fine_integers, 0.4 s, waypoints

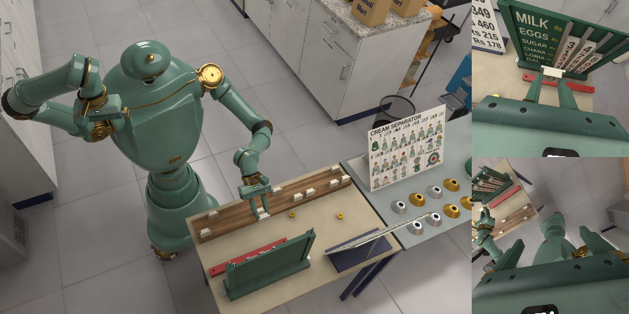R 338 -221 633, 5 -1 -100, -43 -90 -1, 110. L 605 135 230, 70 -13 -70, -18 -98 0, 31. Base. Camera 1067 -273 1364, -51 33 -79, 54 84 0
33824,-22078,63298,-30617,6855,-843,11000,60481,13516,22969,28247,-2524,11870,3060,0,0,0

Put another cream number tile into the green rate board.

33831,-22113,63289,-30605,6853,-830,11000,67678,418,28978,28227,-2502,11929,1960,-2,-16,-1
